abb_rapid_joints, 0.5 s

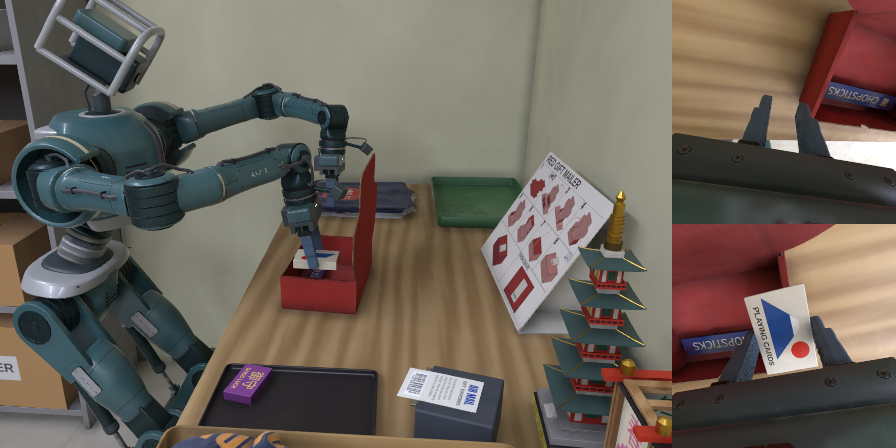R joints 96 31 -91 91 85 -86 57, 534 -117 124, 20 1 -98, 6 -100 0, 58. L joints 105 42 -101 89 107 -83 47, 512 188 142, 1 -14 -99, 2 -99 14, 28. Torso joints 314. Base. Camera 785 -1233 617, -17 92 -35, 98 18 -1
T_ROB_R: MoveAbsJ [95.6,30.6,-90.9,90.9,84.9,-85.6,57.4], vmax, fine, tool0;
T_ROB_R: g_MoveTo 57.5;
T_ROB_L: MoveAbsJ [105.1,41.5,-101.3,88.7,106.8,-82.9,46.5], vmax, fine, tool0;
T_ROB_L: g_MoveTo 28.1;
Set_torso [313.9];
Set_base [0.0,0.0,0.0];

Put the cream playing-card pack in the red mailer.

T_ROB_R: MoveAbsJ [90.5,17.6,-92.7,78.2,80.6,-81.7,62.3], vmax, fine, tool0;
T_ROB_R: g_MoveTo 55.3;
T_ROB_L: MoveAbsJ [105.0,41.6,-101.3,88.8,106.8,-82.8,46.6], vmax, fine, tool0;
Set_torso [314.7];
Set_base [0.0,0.1,0.0];
